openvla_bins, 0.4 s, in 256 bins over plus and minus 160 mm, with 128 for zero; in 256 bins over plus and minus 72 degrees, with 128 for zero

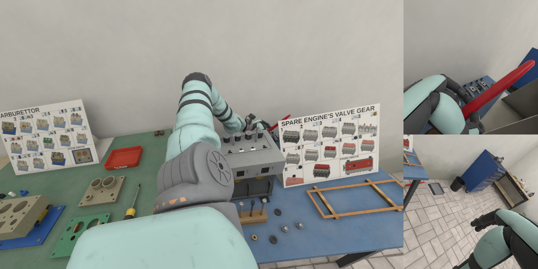R 480 391 -110, 14 76 64, 91 -35 21, 81, tips 13 -10 103, 18 89 104, 3 90 105. L 335 -14 731, 84 53 -14, -44 50 -75, 4, tips 14 -27 90, 15 -49 90, 5 -38 52. Base. Head 80 39. Camera 1366, -14 -76 -64

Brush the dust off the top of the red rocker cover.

129 128 128 128 128 128 255 128 128 128 128 128 128 128 128 128 108 121 142 133 123 121 0 128 128 128 128 128 128 128 128 128 128 128 128 128 128
